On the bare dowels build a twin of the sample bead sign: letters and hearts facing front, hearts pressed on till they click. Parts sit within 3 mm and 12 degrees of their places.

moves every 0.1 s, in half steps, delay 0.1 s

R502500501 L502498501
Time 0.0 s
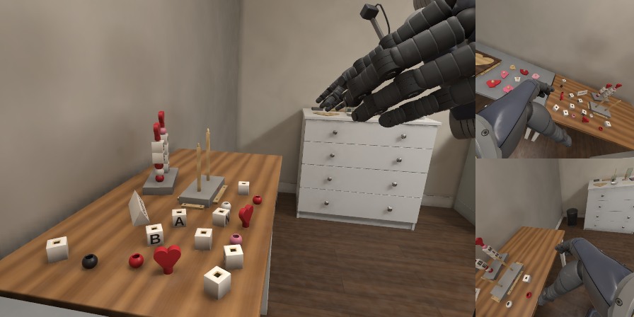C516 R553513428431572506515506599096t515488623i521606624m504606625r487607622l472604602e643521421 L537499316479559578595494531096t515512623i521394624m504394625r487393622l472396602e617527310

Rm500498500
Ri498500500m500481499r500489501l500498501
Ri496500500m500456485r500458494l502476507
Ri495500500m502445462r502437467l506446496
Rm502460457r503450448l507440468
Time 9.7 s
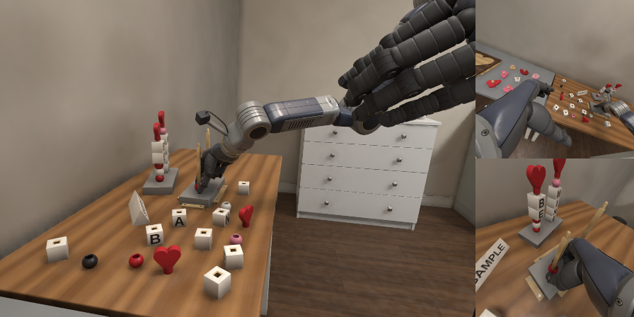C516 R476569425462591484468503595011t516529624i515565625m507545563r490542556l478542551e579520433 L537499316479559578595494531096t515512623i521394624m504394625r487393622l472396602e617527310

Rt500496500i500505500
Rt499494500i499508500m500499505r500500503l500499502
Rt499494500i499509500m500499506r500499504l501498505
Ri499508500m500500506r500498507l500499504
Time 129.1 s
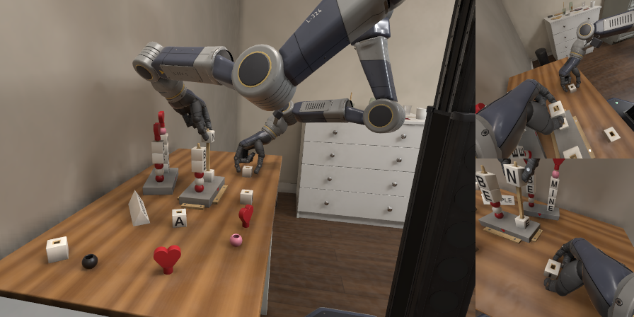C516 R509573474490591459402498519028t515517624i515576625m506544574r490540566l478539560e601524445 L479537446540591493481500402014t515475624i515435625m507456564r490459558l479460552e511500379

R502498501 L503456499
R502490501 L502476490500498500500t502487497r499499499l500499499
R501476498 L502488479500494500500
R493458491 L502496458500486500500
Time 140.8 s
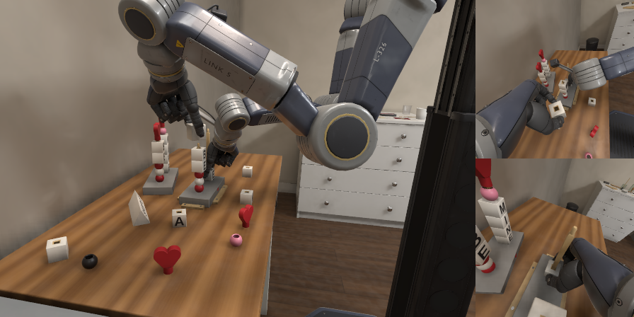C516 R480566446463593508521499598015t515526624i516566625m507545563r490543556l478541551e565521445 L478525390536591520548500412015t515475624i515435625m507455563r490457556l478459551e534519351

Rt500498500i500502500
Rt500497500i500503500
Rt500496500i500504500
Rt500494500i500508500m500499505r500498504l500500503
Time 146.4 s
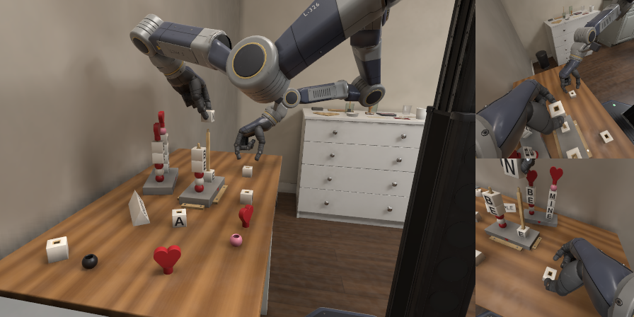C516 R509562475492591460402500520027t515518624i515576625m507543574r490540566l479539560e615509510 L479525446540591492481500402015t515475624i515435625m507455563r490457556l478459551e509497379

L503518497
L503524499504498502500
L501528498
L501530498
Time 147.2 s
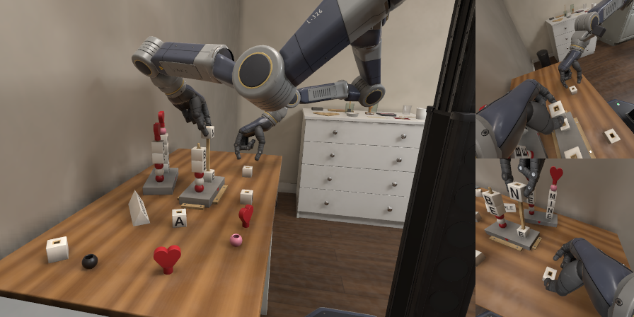C516 R509562475492591460402500520027t515518624i515576625m507543574r490540566l479539560e615509510 L479538446540592495482502402015t515475624i515435625m507455563r490457556l478459551e512501378

L501580498
L503576497
L503558497
L501536498t501490498i502511497
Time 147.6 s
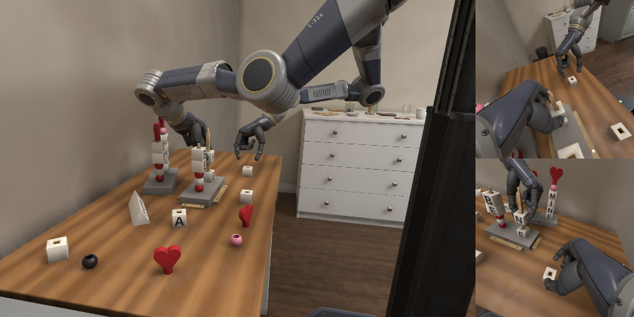C516 R509562475492591460402500520027t515518624i515576625m507543574r490540566l479539560e615509510 L479553446540592494482502402015t515475624i515435625m507455563r490457556l478459551e513502380

L501516498t500497499i500504499
L501504498t500501500i500499500
Lt500502500i500498500
Lt500503500i500497500
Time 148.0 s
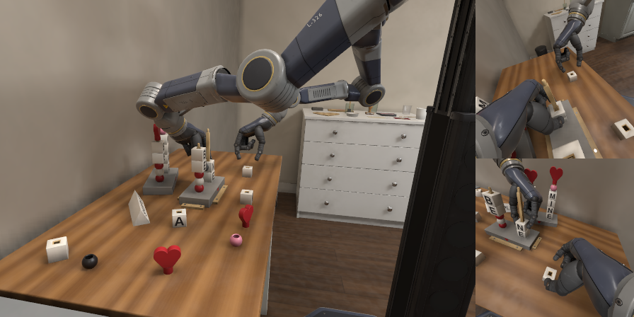C516 R509562475492591460402500520027t515518624i515576625m507543574r490540566l479539560e615509510 L479560446540592495482502402017t515476624i515433625m507455563r490457556l478459551e513502382

Lt500504500i500496500
Lt500507500i500491500m500501505r500501502l500500503
Lt500504500i500493500m500502507r500502506l500501503
Lm500502507r500501504l501502506
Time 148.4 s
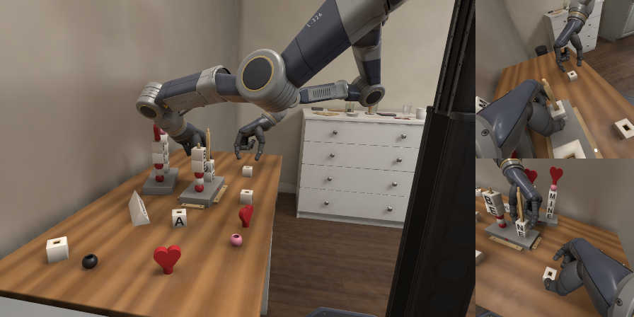C516 R509562475492591460402500520027t515518624i515576625m507543574r490540566l479539560e615509510 L479560446539592495482502402025t515482624i515426626m507456566r490458558l478459552e513502382

Lm499500506l500501503
Lr500500502l500500503
Lm500499503l500500502
Lr500500502
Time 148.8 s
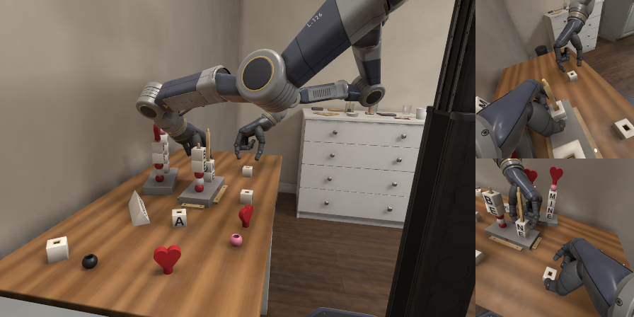C516 R509562475492591460402500520027t515518624i515576625m507543574r490540566l479539560e615509510 L479560446539592495482502402027t515482624i515424625m506457573r490459562l478460557e513502382

Lr500500502
Lr500500502l501500501
L503496499r500500502
L496484498
L489468500r500501501l500501501
L478442500r500501501
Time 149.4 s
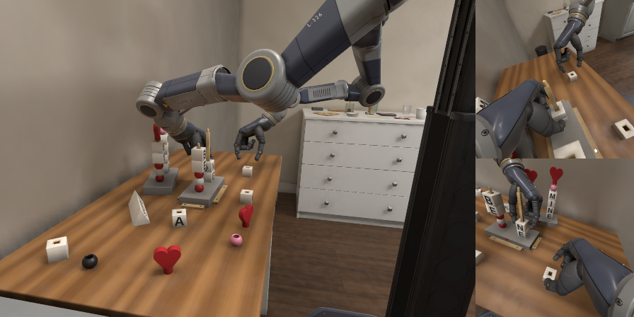C516 R509562475492591460402500520027t515518624i515576625m507543574r490540566l479539560e615509510 L479559446539592495482502402027t515482624i515424625m506456574r490459565l479460559e513501382

L472422495500498500500e474472494
L475416481500488500500e483490474
L482422465500480500500t500497500i500503500
L491430447500472500500t500496500i500505500l500500499
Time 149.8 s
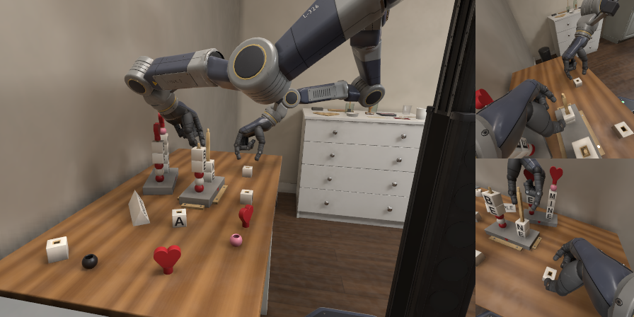C516 R509562475492591460402500520027t515518624i515576625m507543574r490540566l479539560e615509510 L473544445539592496486502401027t515482624i515424625m506456574r490460566l478461560e509498379

L499438433499466497500t500497500i500503500l501500500
L502446427499464497500t500495499i500505499l501500500
L499456428500464500500t500500501i500499500
L501476429500464500500t500501500i500499500
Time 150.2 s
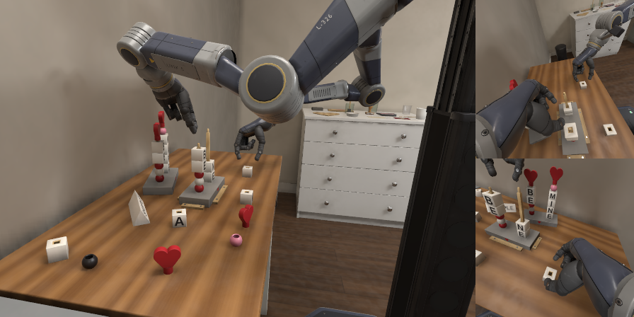C516 R509562474492591460402500520027t515518624i515576625m507543574r490540566l479539560e615509510 L471530432539592505510501401021t515478624i515428625m506456574r490460566l479461560e514506367

L501496429499464497500
L501514429499464497500
L501522429500464500500
L501526429500464500500
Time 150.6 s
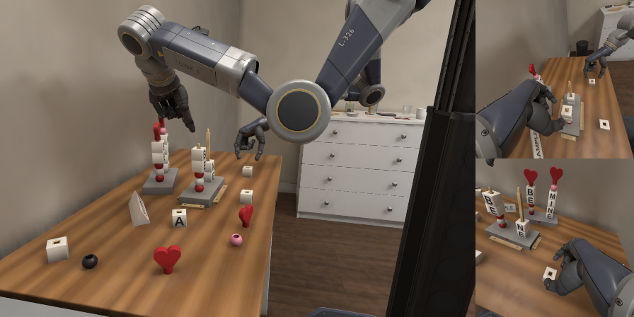C516 R509562475492591460402500520027t515518624i515576625m507543574r490540566l479539560e615509510 L471529417537592516538501407022t515479624i515427625m506456574r490460566l479461560e524514359

L503526430500464500500
L503526430498464499500
L501526429498464499500
L500526431500462500500
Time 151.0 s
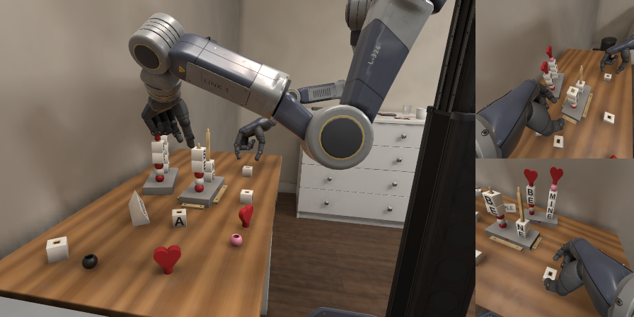C516 R509562474492591460402500520027t515518624i515576625m507543574r490540566l479539560e615509510 L470535402531592526562501422023t515479624i515427625m506456574r490460566l479461560e537521355

L502524432500462500500
L503524430498464499500
L503526430498464499500
L500526431500464500500
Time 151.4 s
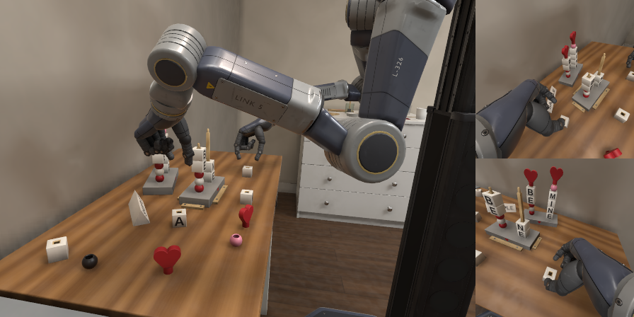C516 R509562474492591460402500520027t515518624i515576625m507543574r490540566l479539560e615509510 L470539389524592533580501440023t515479624i515427625m506456574r490460566l479461560e548525356

L502526432500464500500
L501524434500464500500
L503522441500468500500
L503516456500476500500
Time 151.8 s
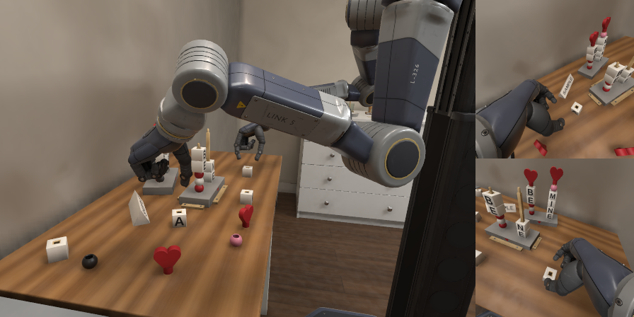C516 R509562474492591460402500520027t515518624i515576625m507543574r490540566l479539560e615509510 L469546372513591539595501468023t515479624i515427625m506456574r490460566l479461560e557527358

L502510473500486500500
L502504486498494499500
hold
L501498498500498500500
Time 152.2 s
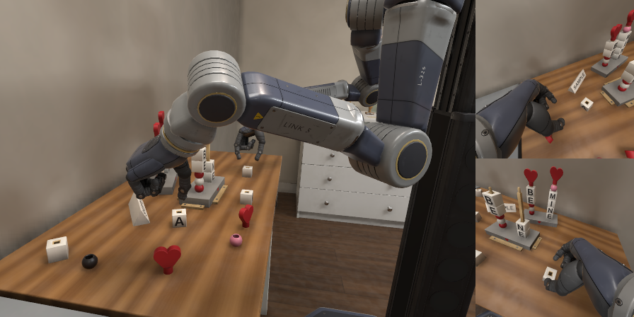C516 R509562474492591460402500520027t515518624i515576625m507543574r490540566l479539560e615509510 L469549366508591540598500480023t515479624i515427625m507456574r490460566l479461560e559527359

hold
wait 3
L502500501
L501500503
hold
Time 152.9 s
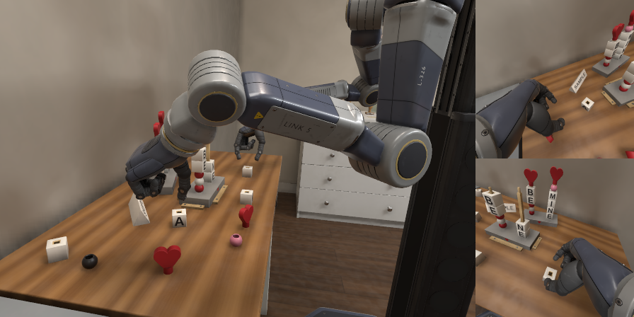C516 R509562474492591460402500520027t515518624i515576625m507543574r490540566l479539560e615509510 L469549365508591540598500481023t515479624i515427625m506456574r490460566l479461560e559527359

hold
hold
R501504498
R501512498502500501500
R503524499
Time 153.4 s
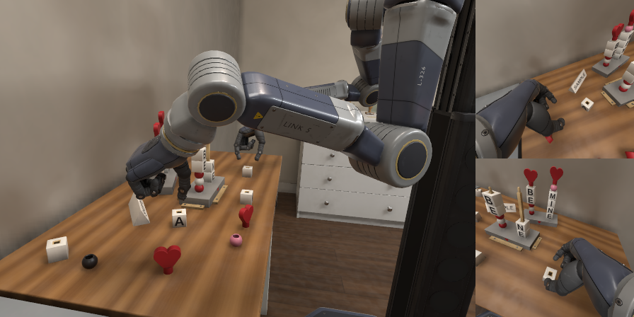C516 R509563474492591460402500520027t515518624i515576625m507543574r490540566l479539560e615509509 L469549366508591540598500480023t515479624i515427625m506456574r490460566l479461560e559527359

R502532501502500501500
R500536500
R501534498503498499500
R503524499
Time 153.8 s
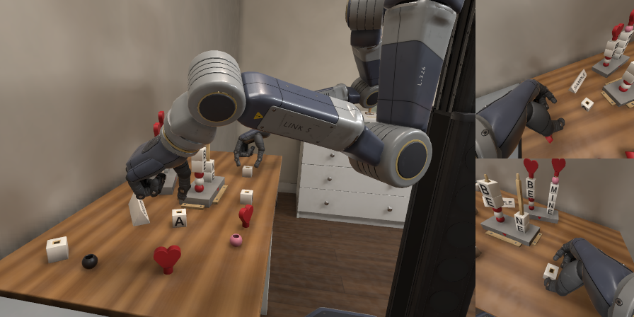C516 R509569474492592461402500519027t515518624i515576625m507543574r490540566l479539560e615510508 L469549366508591540598500480023t515479624i515427625m506456574r490460566l479461560e559527359

R502516501502500501500
hold
hold
hold
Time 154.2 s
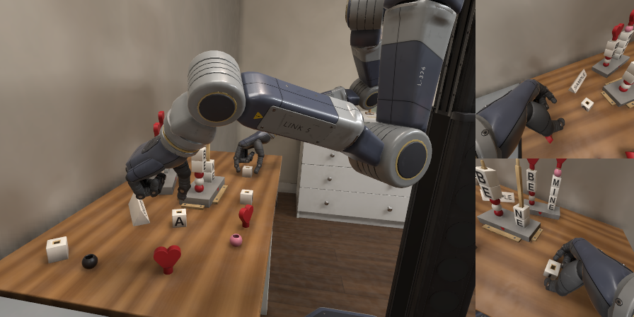C516 R509573475492592462402500519027t515518624i515576625m507543574r490540566l479539560e614511507 L469549366508591540598500480023t515479624i515427625m507456574r490460566l479461560e559527359

Rt500505500i500495500
hold
Ri500495500
Rt500503500i500495500
Rt500503500i500495500
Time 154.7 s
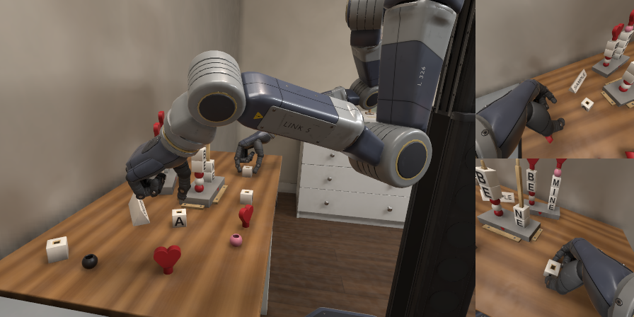C516 R509573475492592462402500519021t515522624i515571625m507543574r490540566l479539560e614511507 L469549366508591540598500480023t515479624i515427625m507456574r490460566l479461560e559527359

Ri500495500
Rt500503500i500495500
Rt500499500i500499500
Rt500505499i500495498m500500499l500500499
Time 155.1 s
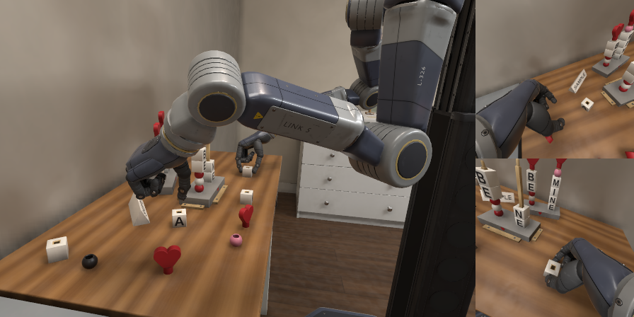C516 R509573475492592462402500519016t515524624i515567626m507543574r490540566l479539560e614511507 L469549366508591540598500480023t515479624i515427625m507456574r490460566l479461560e559527359

R503500499t501510498i502490497m500500497r500500497l500500497
Rt501515497i502486496
Rt501514497i502488497m500500497r500500497l501500497
Rt501514497i501487497m500500497r500500497l501500498
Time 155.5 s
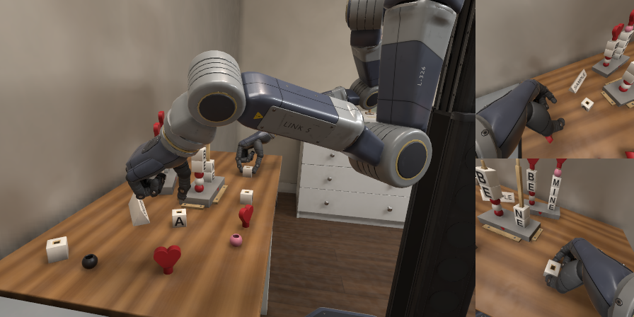C516 R509573475492592462402500519014t515525624i516565625m507544572r490540563l479539557e614511507 L469549366508591540598500480023t515479624i515427625m506456574r490460566l479461560e559527359

Rm500500497l500500498e506514474
Rm500500497r500500497l500500498e511524453
Ri502487496m500500497r500500497l500500498e510526448
Re508524449
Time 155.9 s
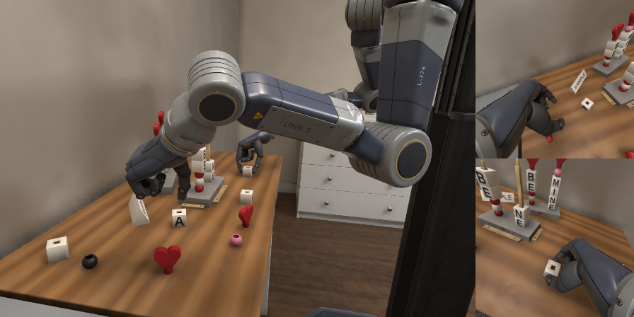C516 R509573475492592462402500519014t515525624i515565625m507544568r490540560l479539554e615514502 L469549366508591540598500480023t515479624i515427625m506456574r490460566l479461560e559527359

Rm500500497r500501498l500501498e503522450
R500498500e503518451
R500488500e500512468
R501472498m500501498r499501499l500501499
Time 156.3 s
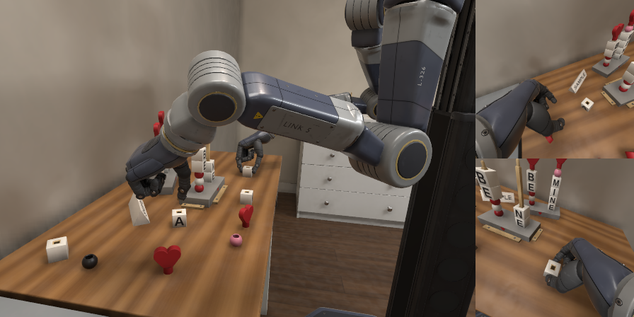C516 R509573474492592462402500519014t515525624i515565625m507544565r491541558l479540552e617518491 L469549366508591540598500480023t515479624i515427625m507456574r490460566l479461560e559527359

R494450493
R486432486
R475422472r500501499l500501499
R465420464
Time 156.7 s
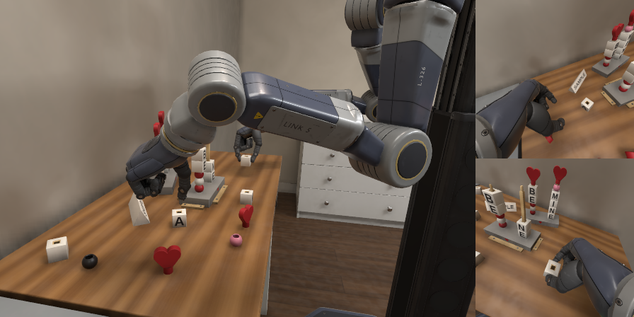C516 R507561472492592462402500519015t515525624i515565625m507545563r490541557l478541551e615520488 L469549366508591540598500480023t515479624i515427625m506456574r490460566l479461560e559528359

R461420458
R459420457
R459420457
R459420457
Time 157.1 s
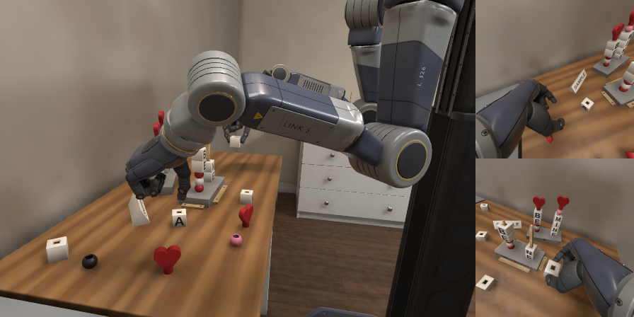C516 R498544463492592462402500519015t515525624i515565625m507545563r490542556l478542551e601527475 L469549366508591540598500480023t515479624i515427625m506456574r490460566l479461560e559528359

R457424457
R455430456
R452446453
R452462453
